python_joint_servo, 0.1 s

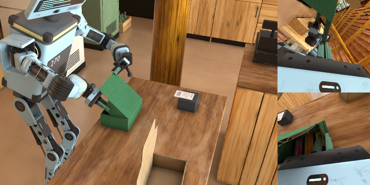R joints 104 28 -126 130 7 -93 126, 456 -125 121, 86 -1 -51, -5 -100 -7, 12. L joints 49 51 -49 110 143 -45 43, 408 86 219, 0 -100 0, 64 0 77, 2. Torso joints 470. Base. Camera 1059 -1475 1148, -26 81 -53, 95 32 4
right.servo_j([1.814, 0.494, -2.192, 2.268, 0.118, -1.621, 2.199])
right.gripper.move(0.012)
left.servo_j([0.855, 0.884, -0.847, 1.917, 2.502, -0.783, 0.747])
left.gripper.move(0.002)
torso.move(0.470)
base.move(0.000, 0.000, 0.000)

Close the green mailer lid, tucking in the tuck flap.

right.servo_j([1.814, 0.499, -2.186, 2.312, 0.120, -1.661, 2.197])
right.gripper.move(0.026)
left.servo_j([0.857, 0.885, -0.851, 1.916, 2.501, -0.785, 0.753])
left.gripper.move(0.000)
